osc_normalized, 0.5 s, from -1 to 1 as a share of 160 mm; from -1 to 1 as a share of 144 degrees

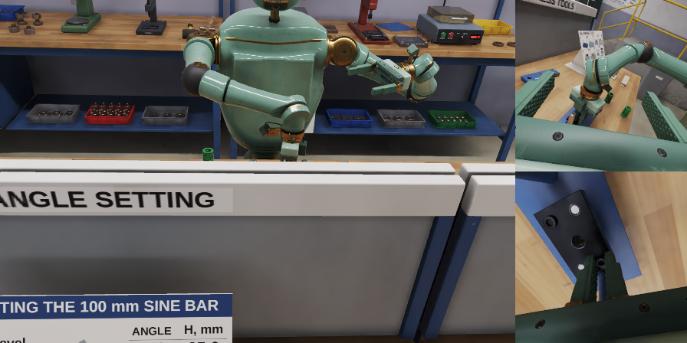R 479 21 73, 1 -1 -100, -97 23 -1, 11. L 423 225 351, 32 -94 -7, -93 -33 13, 110. Base. Camera 1631 -187 806, -84 8 -53, 7 100 4

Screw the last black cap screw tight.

[-0.004, -0.004, -0.001, 0.001, -0.003, -0.421, 1.00, 0.000, 0.000, 0.000, 0.000, 0.000, 0.000, -1.00, 0.000, 0.000, 0.000]
